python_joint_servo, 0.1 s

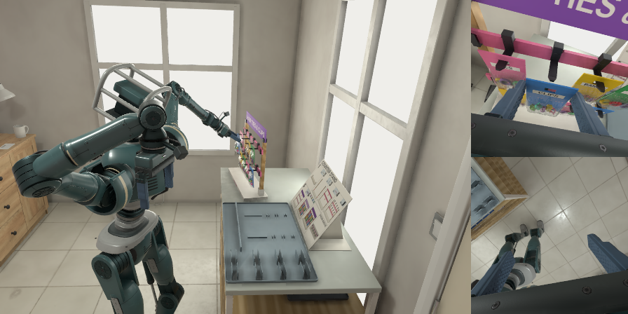R joints 166 57 -128 97 -50 115 -145, 333 -338 509, 1 0 -100, 0 -100 0, 110. L joints 30 137 -90 95 54 24 -113, 193 759 286, 70 43 -57, 52 -85 0, 69. Torso joints 490. Base. Camera 753 -998 933, -28 88 -38, 95 32 3
right.servo_j([2.902, 0.991, -2.243, 1.693, -0.873, 2.000, -2.526])
right.gripper.move(0.110)
left.servo_j([0.523, 2.389, -1.576, 1.664, 0.939, 0.413, -1.973])
left.gripper.move(0.069)
torso.move(0.490)
base.move(0.000, 0.000, 0.000)

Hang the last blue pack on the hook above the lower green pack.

left.servo_j([0.519, 2.385, -1.570, 1.660, 0.939, 0.410, -1.970])
left.gripper.move(0.065)
